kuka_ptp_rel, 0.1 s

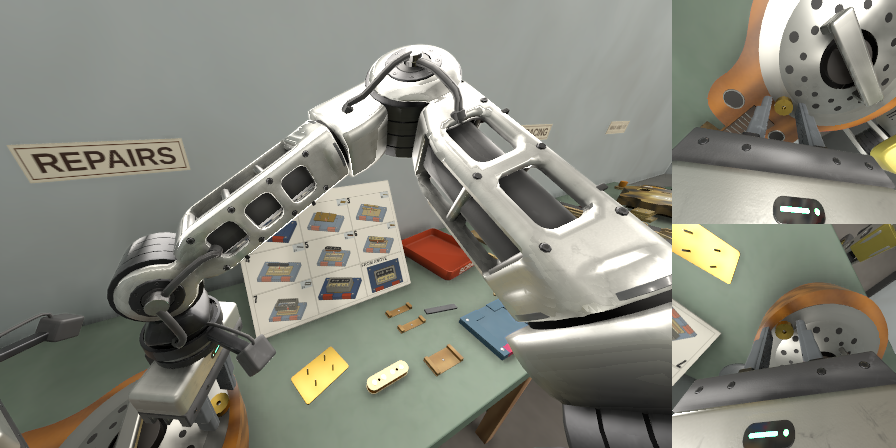R joints 124 10 -119 113 -64 60 33, 335 -5 102, 0 0 -100, -80 60 0, 34. L joints 116 47 -116 124 -79 76 12, 358 170 102, 0 0 -100, -86 -52 0, 34. Torso joints 397. Base. Camera 117 -50 441, 75 -48 -45, -54 -84 0

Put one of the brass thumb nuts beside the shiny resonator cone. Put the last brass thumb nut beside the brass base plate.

R: PTP_REL {A1 1.71, A2 -0.88, A3 -1.67, A4 0.28, A5 1.74, A6 -1.88, A7 11.62}
L: PTP_REL {A1 -0.99, A2 0.29, A3 1.12, A4 0.21, A5 -0.56, A6 0.64, A7 -12.56}
